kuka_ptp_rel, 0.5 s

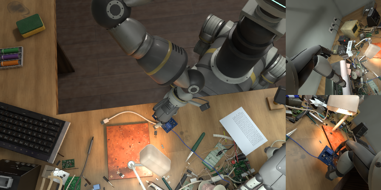R joints 101 23 -132 119 -151 78 -47, 489 -71 45, 0 0 -100, 98 -21 0, 27, tips 13 12 91, 13 67 92, 6 37 58, -8 35 51, -18 34 46. L joints 106 51 -65 122 69 -98 66, 555 155 407, 0 0 -100, -100 0 0, 81, tips 13 10 103, 18 -89 104, 3 -90 105, -11 -90 102, -24 -88 86. Torso joints 222. Camera 710 0 926, -27 -20 -94, -61 79 0

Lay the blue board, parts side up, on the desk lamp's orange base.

R: PTP_REL {A1 1.51, A2 10.52, A3 1.02, A4 -4.16, A5 -6.99, A6 -20.36, A7 -23.76}
R: GRIP(12.5)
L: PTP_REL {A1 0.09, A2 -0.03, A3 0.04, A4 -0.05, A5 0.04, A6 -0.05, A7 -0.03}
